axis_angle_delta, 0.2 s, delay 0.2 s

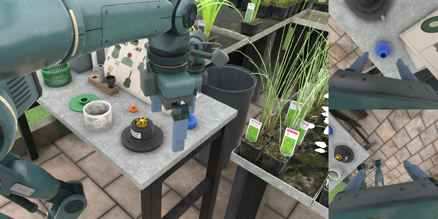R 397 -273 1077, 0 0 -100, 0 -100 0, 110. L 601 48 876, -1 0 -100, 34 94 0, 80. Base. Camera 249 -663 1409, 28 76 -58, 94 -33 2

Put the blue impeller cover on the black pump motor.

left position: 0.0 0.0 -3.3; rotation: 0.15 -0.97 -0.18 0.1
base: 0.0 0.0 0.0
